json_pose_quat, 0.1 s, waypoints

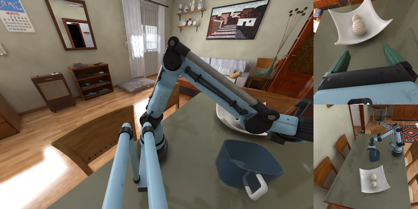R 459 -63 936, 51 61 -60, 76 -64 0, 94. Camera 4 -350 1235, 4 86 -52, 100 -5 0
{"arm": {"position": [0.459, -0.063, 0.936], "rotation": [0.188, -0.812, -0.377, -0.403], "gripper": 0.094}}

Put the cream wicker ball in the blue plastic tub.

{"arm": {"position": [0.488, -0.010, 0.926], "rotation": [0.181, -0.819, -0.363, -0.406]}}
